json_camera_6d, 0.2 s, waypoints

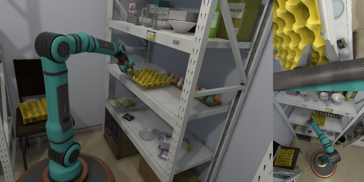R -25 -109 1387, 45 78 43, -79 58 -22, 32. Base. Camera 1410, 10 -91 -39
{"arm": {"position": [-0.025, -0.109, 1.387], "rotation": [0.416, 0.238, -0.878, -0.788, 0.575, -0.218], "gripper": 0.032}, "base": [0.000, 0.000, 0.000]}

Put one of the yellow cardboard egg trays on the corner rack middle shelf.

{"arm": {"position": [-0.010, -0.106, 1.390], "rotation": [0.392, 0.233, -0.890, -0.801, 0.563, -0.206], "gripper": 0.030}, "base": [0.000, 0.000, 0.000]}
